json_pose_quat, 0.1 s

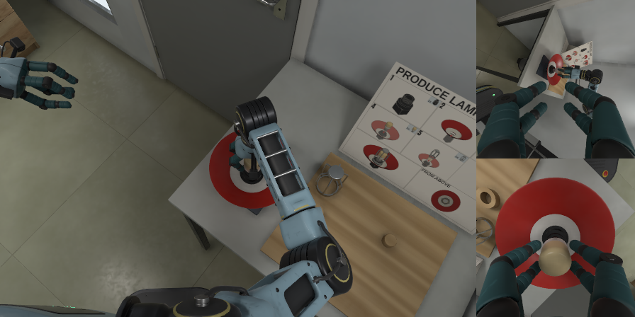R 466 -318 146, -1 0 -100, 4 100 0, 40, tips 19 -28 131, 19 28 131, -19 28 131, -19 -28 131. L 559 80 335, -5 -86 -51, -1 -51 86, 26, tips 18 21 131, 19 -21 131, -19 -21 131, -19 21 131. Base. Camera 113 -276 981, 40 -1 -92, -3 -100 -1
{"right": {"position": [0.466, -0.318, 0.146], "rotation": [0.003, -0.022, -1.000, 0.000], "gripper": 0.040, "thumb": [0.019, -0.028, 0.131], "index": [0.019, 0.028, 0.131], "middle": [-0.019, 0.028, 0.131], "ring": [-0.019, -0.028, 0.131]}, "left": {"position": [0.559, 0.080, 0.335], "rotation": [0.495, 0.869, -0.018, -0.019], "gripper": 0.026, "thumb": [0.018, 0.021, 0.131], "index": [0.019, -0.021, 0.131], "middle": [-0.019, -0.021, 0.131], "ring": [-0.019, 0.021, 0.131]}, "base": [0.000, 0.000, 0.000]}

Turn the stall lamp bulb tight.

{"right": {"rotation": [0.005, 0.280, -0.960, 0.000], "thumb": [0.018, -0.029, 0.131]}, "left": {"gripper": 0.025}}
